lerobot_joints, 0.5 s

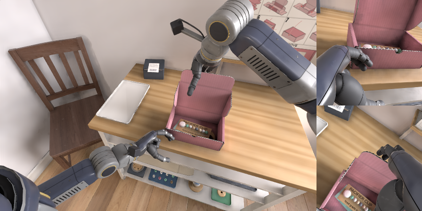R joints 15 93 -64 80 68 -98 67, 535 -5 1013, -19 18 -97, 98 -5 -20, 96, tips 15 -36 106, 21 130 107, 4 130 108, -13 131 105, -31 125 83. L joints 94 42 -127 120 33 -24 58, 397 38 809, 10 -80 -60, -99 -1 -15, 67, tips 15 -6 124, 23 -88 125, 6 -88 125, -10 -40 66, -22 -39 59. Torso joints 474. Base. Head 12 46. Camera 112 18 1337, 68 14 -72, 21 -98 0
{"right_j1.pos": 15.0, "right_j2.pos": 93.1, "right_j3.pos": -64.2, "right_j4.pos": 80.0, "right_j5.pos": 67.7, "right_j6.pos": -97.7, "right_j7.pos": 66.5, "right_grip.pos": 100, "right_thumb_x.pos": 14.7, "right_thumb_y.pos": -36.1, "right_thumb_z.pos": 106.4, "right_index_x.pos": 21.3, "right_index_y.pos": 129.9, "right_index_z.pos": 106.9, "right_middle_x.pos": 4.0, "right_middle_y.pos": 130.1, "right_middle_z.pos": 108.3, "right_ring_x.pos": -12.8, "right_ring_y.pos": 131.1, "right_ring_z.pos": 104.9, "right_little_x.pos": -30.7, "right_little_y.pos": 125.0, "right_little_z.pos": 83.4, "left_j1.pos": 93.5, "left_j2.pos": 42.5, "left_j3.pos": -126.7, "left_j4.pos": 120.3, "left_j5.pos": 33.3, "left_j6.pos": -24.2, "left_j7.pos": 58.1, "left_grip.pos": 69, "left_thumb_x.pos": 15.1, "left_thumb_y.pos": -6.1, "left_thumb_z.pos": 124.4, "left_index_x.pos": 23.4, "left_index_y.pos": -87.8, "left_index_z.pos": 125.4, "left_middle_x.pos": 6.3, "left_middle_y.pos": -87.7, "left_middle_z.pos": 125.3, "left_ring_x.pos": -10.3, "left_ring_y.pos": -39.9, "left_ring_z.pos": 65.6, "left_little_x.pos": -21.6, "left_little_y.pos": -39.0, "left_little_z.pos": 59.4, "t1.pos": 474.4, "forward.pos": 0.0, "left.pos": 0.0, "turn_left.pos": 0.0, "pan.pos": 11.9, "tilt.pos": 46.0}

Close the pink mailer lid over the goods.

{"right_j1.pos": 16.6, "right_j2.pos": 95.4, "right_j3.pos": -67.1, "right_j4.pos": 93.2, "right_j5.pos": 79.5, "right_j6.pos": -100.0, "right_j7.pos": 80.8, "right_grip.pos": 100, "right_thumb_x.pos": 14.6, "right_thumb_y.pos": -35.5, "right_thumb_z.pos": 106.8, "right_index_x.pos": 21.4, "right_index_y.pos": 130.1, "right_index_z.pos": 106.8, "right_middle_x.pos": 3.9, "right_middle_y.pos": 130.1, "right_middle_z.pos": 108.2, "right_ring_x.pos": -12.8, "right_ring_y.pos": 131.2, "right_ring_z.pos": 104.7, "right_little_x.pos": -30.6, "right_little_y.pos": 124.4, "right_little_z.pos": 83.7, "left_j1.pos": 91.9, "left_j2.pos": 42.2, "left_j3.pos": -125.3, "left_j4.pos": 119.7, "left_j5.pos": 32.9, "left_j6.pos": -24.6, "left_j7.pos": 59.1, "left_grip.pos": 69, "left_thumb_x.pos": 15.1, "left_thumb_y.pos": -6.5, "left_thumb_z.pos": 124.3, "left_index_x.pos": 23.4, "left_index_y.pos": -87.6, "left_index_z.pos": 125.4, "left_middle_x.pos": 6.3, "left_middle_y.pos": -87.3, "left_middle_z.pos": 125.3, "left_ring_x.pos": -10.4, "left_ring_y.pos": -40.4, "left_ring_z.pos": 65.5, "left_little_x.pos": -21.2, "left_little_y.pos": -39.1, "left_little_z.pos": 59.0, "t1.pos": 473.8, "forward.pos": 0.0, "left.pos": 0.0, "turn_left.pos": 0.0, "pan.pos": 11.9, "tilt.pos": 46.0}
